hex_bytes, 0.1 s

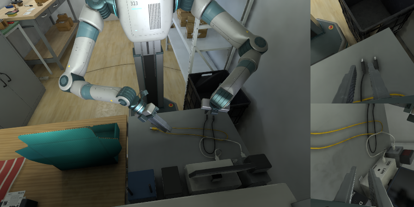R 28 650 409, 69 68 -25, 57 -72 -38, 28. L 285 713 560, 10 90 43, 97 0 -22, 28. Base. Camera 788, -4 74 67, 100 5 0

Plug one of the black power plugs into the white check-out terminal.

800800800800800800C777D77FD8B3800800800C86800800800
